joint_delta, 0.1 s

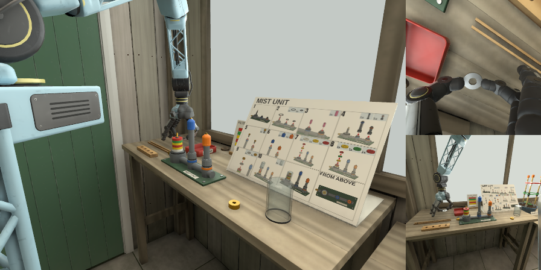R joints 20 56 23 92 -31 38 -62, 782 -59 49, 1 0 -100, 17 99 0, 32, tips 0 -30 158, 30 102 173, 0 26 160, -30 103 173. Torso joints 544. Camera -216 -461 312, 93 28 -23, 28 -96 -1

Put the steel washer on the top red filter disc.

R538439515592491480509485t500505498i500495502m500492497r500496502 T499
